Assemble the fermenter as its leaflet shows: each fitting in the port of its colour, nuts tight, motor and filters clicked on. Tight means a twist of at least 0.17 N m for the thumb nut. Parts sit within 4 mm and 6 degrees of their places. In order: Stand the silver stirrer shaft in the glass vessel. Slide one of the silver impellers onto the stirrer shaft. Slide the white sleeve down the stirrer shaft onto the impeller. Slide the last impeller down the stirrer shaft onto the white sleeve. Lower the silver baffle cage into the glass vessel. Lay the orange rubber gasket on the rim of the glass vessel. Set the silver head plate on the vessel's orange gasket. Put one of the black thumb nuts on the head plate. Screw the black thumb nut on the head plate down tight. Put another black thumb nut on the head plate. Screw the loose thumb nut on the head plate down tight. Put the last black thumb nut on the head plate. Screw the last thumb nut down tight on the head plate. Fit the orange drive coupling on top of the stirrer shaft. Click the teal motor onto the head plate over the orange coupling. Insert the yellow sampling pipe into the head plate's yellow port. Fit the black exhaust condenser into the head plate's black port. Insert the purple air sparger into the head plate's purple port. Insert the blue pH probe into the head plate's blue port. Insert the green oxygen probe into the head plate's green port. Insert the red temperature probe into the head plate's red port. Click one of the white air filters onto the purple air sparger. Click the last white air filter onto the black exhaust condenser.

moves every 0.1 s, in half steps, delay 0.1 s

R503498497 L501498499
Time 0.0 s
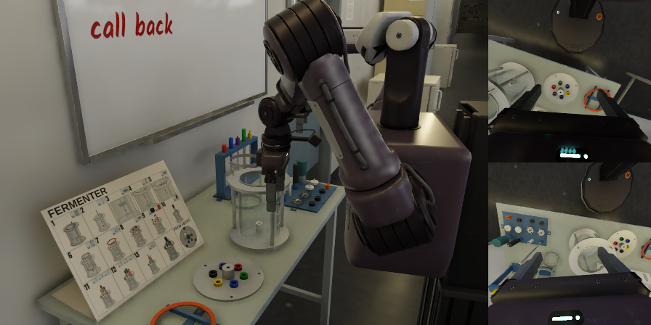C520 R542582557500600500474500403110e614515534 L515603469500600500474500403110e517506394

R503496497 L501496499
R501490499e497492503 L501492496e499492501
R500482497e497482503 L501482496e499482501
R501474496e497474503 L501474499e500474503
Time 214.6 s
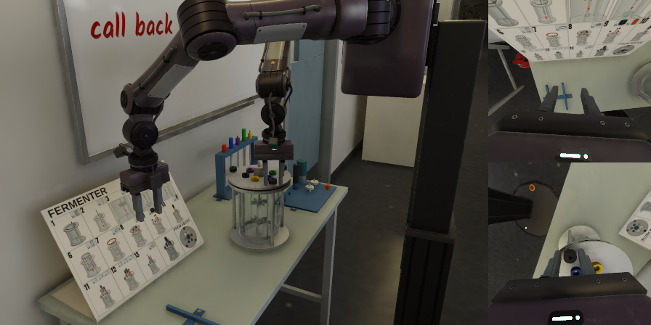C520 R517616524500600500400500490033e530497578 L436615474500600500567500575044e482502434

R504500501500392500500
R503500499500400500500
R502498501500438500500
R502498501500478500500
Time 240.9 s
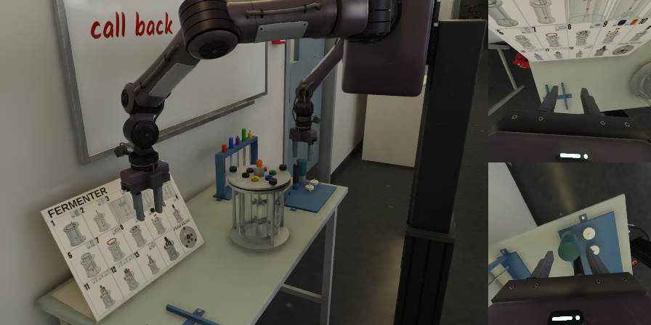C520 R558643651500600499572500431064e598514629 L436615475500600500566500575044e482502434

R501550498
R501538498
R502520497
hold
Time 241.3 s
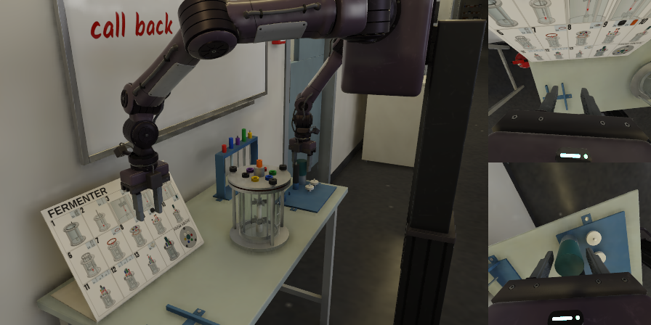C520 R557655651500600499572499431064e592522626 L436615475500600500567500575044e482502434

hold
R500496500503500499460
R500498500501500498460
R501498498500500500460
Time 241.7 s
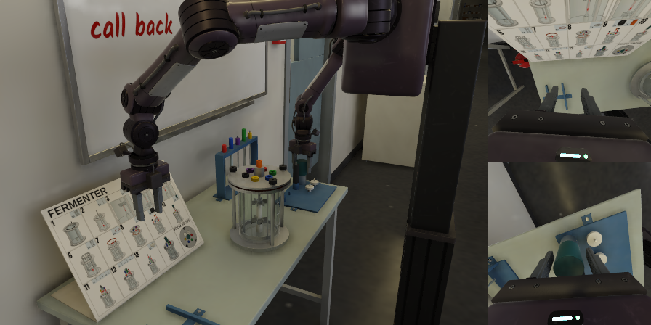C520 R557656651500600500572500431064e592523626 L436615475500600500566500575044e482502434

hold
hold
hold
hold
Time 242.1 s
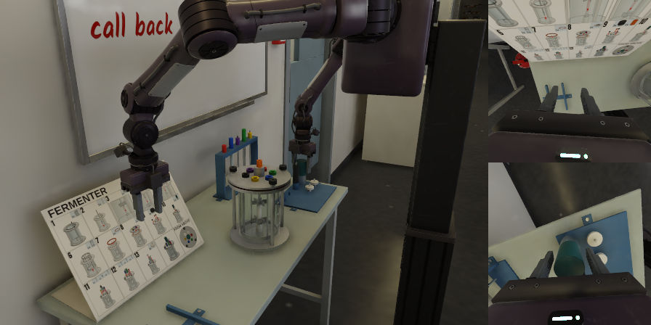C520 R557656651500600500572500431064e592523626 L436615475500600500567500575044e482502434

R501498498500500500460
R501498498500500500460
R502498497500500500490
R502498497500500500490
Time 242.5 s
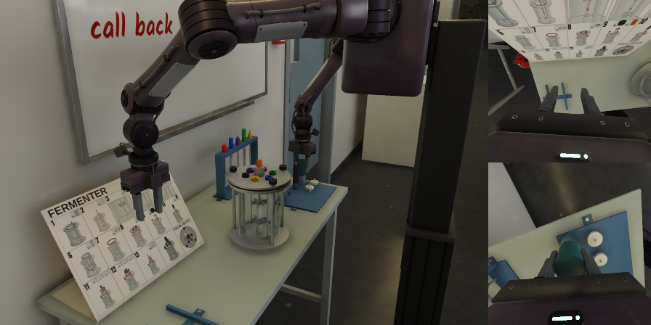C520 R557656652500600500572500431046e592523626 L436615475500600500566500575044e482502434

R502498497500500500490
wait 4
R501470496
R499438494e523452516
R496410492e534438521
R492394483e544438517
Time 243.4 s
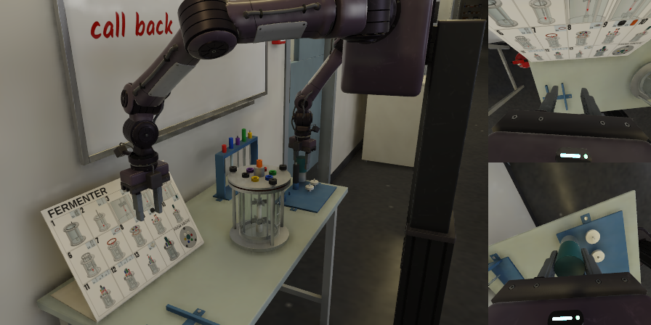C520 R557650651500600500572500431046e595518628 L436615475500600500566500575044e482502434

R486392471e543448512
R478400461e534460506
R472412448e525470502
R466420436e512480501
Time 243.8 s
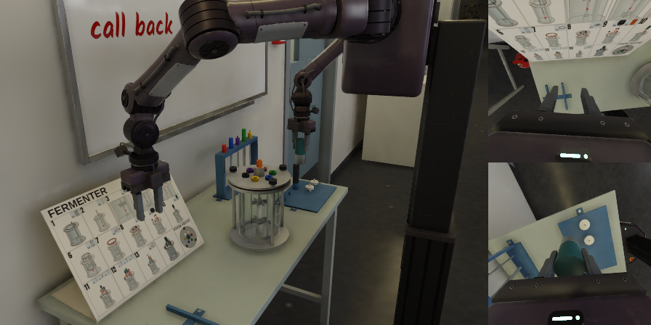C520 R554628646500600500572500431046e606506631 L436615475500600500566500575044e482502434

R462434424e499484502
R461448414e482490502
R460456408e467496502
R461462407e460496502
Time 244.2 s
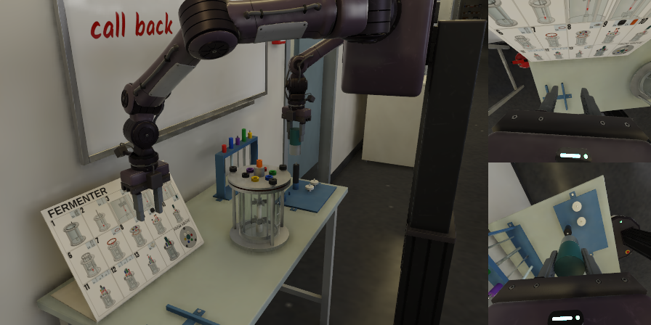C520 R546614630500600500572500431046e608502631 L436615475500600500567500575044e482502434

R463464405e451498501
R463464405
R463462408
R464464406
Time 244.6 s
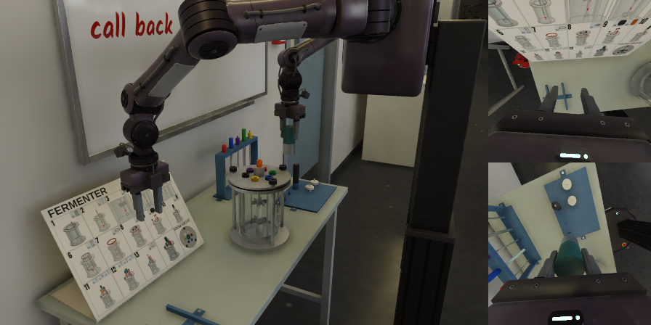C520 R537606609500600500572500431046e599501631 L436615475500600500567500575044e482502434

R464464406
R463464408e417494483
R460464408e412490477
R460464408e412488473
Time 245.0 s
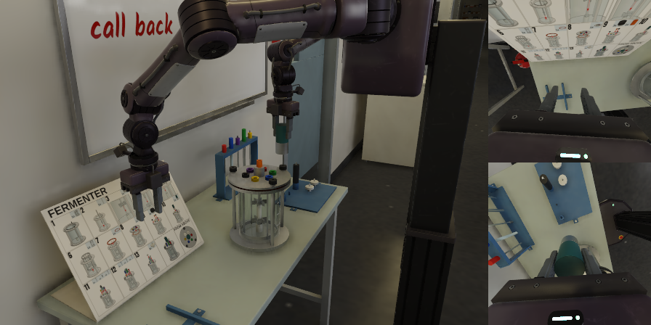C520 R529599589500600500572500431046e583501629 L436615475500600500566500575044e482502434

R459462410e407478462
R459462410e407460452
R458464409e408458443
R459466410e415462436
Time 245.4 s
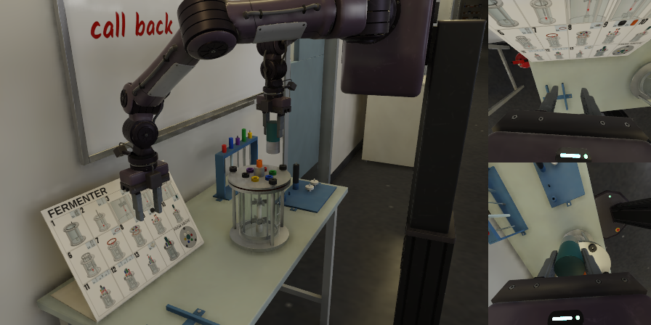C520 R519591569500600500572500431046e563495621 L436615475500600500566500575044e482502433

R460468413e425466433
R465476419e435472432
R475490437e451474440
R486500459e469486460
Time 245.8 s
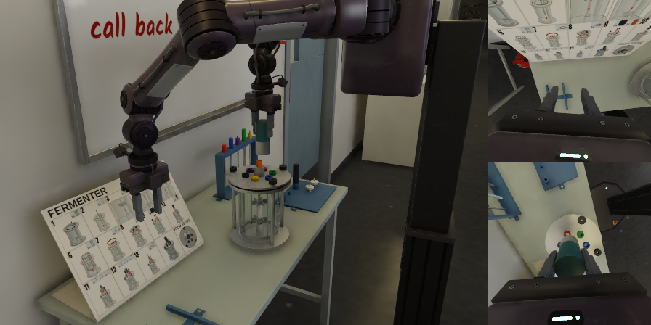C520 R509585549501600500572500431046e546488606 L436615474500600500566500575044e482502434

R495502482e487500484
Re496502495
hold
hold
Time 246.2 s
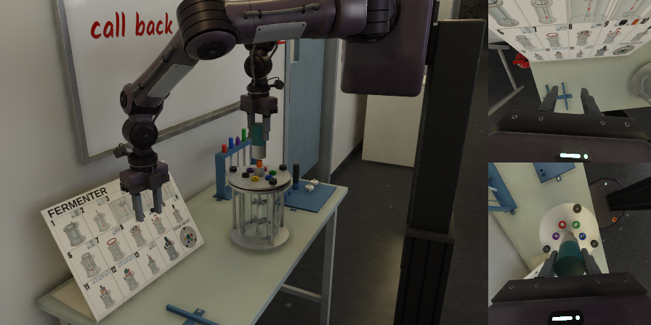C520 R507586543500600500572500431046e542486601 L436615474500600500566500575044e482502434

hold
hold
R504496501
hold
